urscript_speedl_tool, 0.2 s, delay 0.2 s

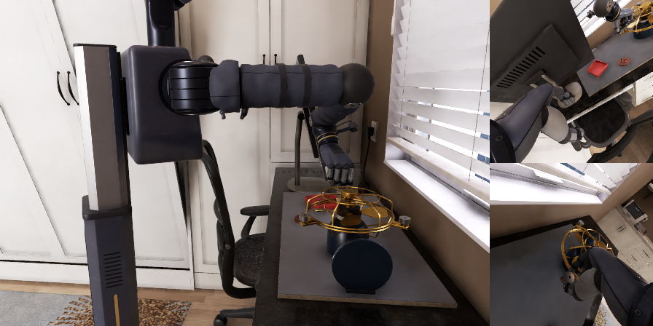R 274 311 959, 0 100 0, 28 0 -96, 8, tips 14 31 124, 15 63 124, 6 45 62, -10 43 56, -22 42 51. L -49 129 1360, 0 100 0, -100 0 8, 56, tips 15 -11 125, 24 -82 125, 6 -82 125, -10 -40 66, -22 -39 59. Base. Camera 454, 0 23 97, 100 2 0

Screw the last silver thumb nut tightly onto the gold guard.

speedl(in_tool([0.000, 0.000, 0.000, 0.00, 0.00, 0.00]), a=5) # right
rq_move(255) # right
set_thumb([0.000, -0.030, 0.013]) # right
set_index([-0.003, 0.029, 0.014]) # right
set_middle([0.000, 0.000, 0.000]) # right
set_ring([0.000, 0.000, 0.000]) # right
set_little([0.000, 0.000, 0.000]) # right
speedl(in_tool([0.000, 0.000, 0.000, 0.00, 0.00, 0.00]), a=5) # left
rq_move(105) # left
set_thumb([0.000, 0.000, 0.000]) # left
set_index([0.000, 0.000, 0.000]) # left
set_middle([0.000, 0.000, 0.000]) # left
set_ring([0.000, 0.000, 0.000]) # left
set_little([0.000, 0.000, 0.000]) # left
set_base([0.000, 0.000, 0.00])
